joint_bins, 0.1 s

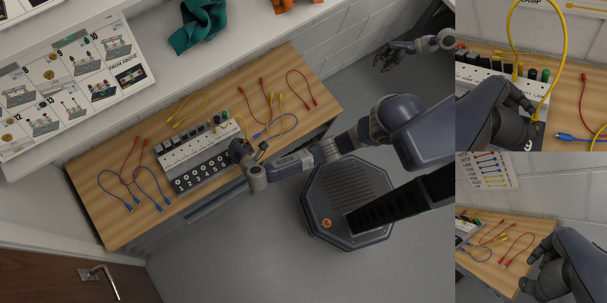R joints 68 35 -89 109 77 -62 17, 382 -12 210, -36 68 -64, 88 47 0, 11, tips 15 28 124, 15 65 126, 6 43 74, -10 40 66, -21 39 60. L joints 66 20 30 77 43 -93 -32, 279 559 84, 47 -46 -75, -70 -71 0, 2, tips 16 -35 124, 16 -58 125, 7 -45 63, -10 -43 56, -22 -42 51. Torso joints 638. Base. Camera -181 776 1444, 31 -10 -95, -29 -96 1

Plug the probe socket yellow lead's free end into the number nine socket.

128 128 128 128 128 128 128 30 128 128 128 128 128 128 128 128 128 128 128 128 128 128 128 128 128 128 125 128 130 126 0 128 128 128 128 128 128 128 128 128 128 128 128 128 128 128 128 128 128 128
